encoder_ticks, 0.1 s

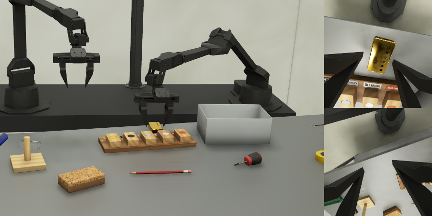R joints 34 1 99 1 81 32, 352 -268 1005, -2 0 -100, -4 100 0, 56. L joints 56 50 45 -2 83 58, 387 -3 876, 5 -1 -100, -4 100 -1, 58. Camera 2098 -296 1508, -93 17 -31, 17 99 5
2439,2054,3177,2055,2970,2409,56,2686,2618,2560,2024,2991,2712,58

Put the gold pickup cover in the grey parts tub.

2439,2054,3177,2055,2970,2409,55,2686,2621,2566,2024,2983,2712,58
